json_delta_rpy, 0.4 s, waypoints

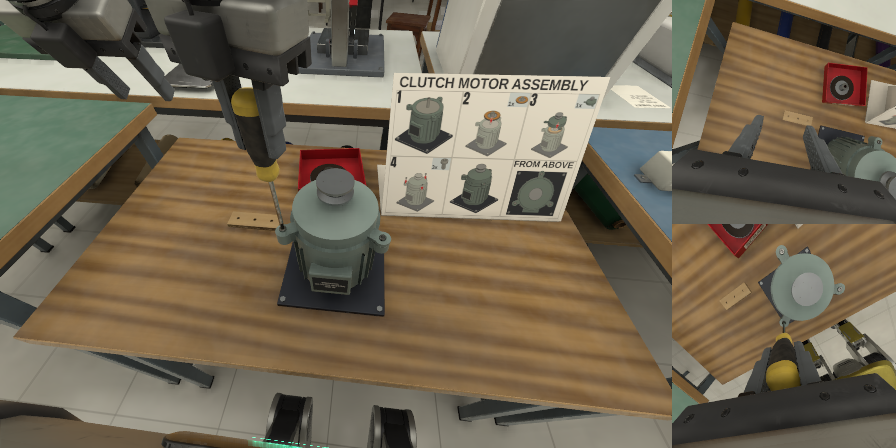R 351 114 327, 0 0 -100, -32 -95 0, 29. L 468 320 318, 40 2 -91, 3 -100 0, 56. Base. Head 6 51. Camera 115 8 489, 63 7 -78, 11 -99 0

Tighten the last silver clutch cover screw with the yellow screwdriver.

{"right": {"position": {"x": 0.4, "y": -0.2, "z": 6.9}, "rotation": {"roll": -0.2, "pitch": -0.1, "yaw": -28.8}, "grip": 0.00}, "left": {"position": {"x": 0.4, "y": 0.0, "z": 0.0}}, "base": {"forward": -0.1, "left": 0.0, "turn_left": 0.0}}
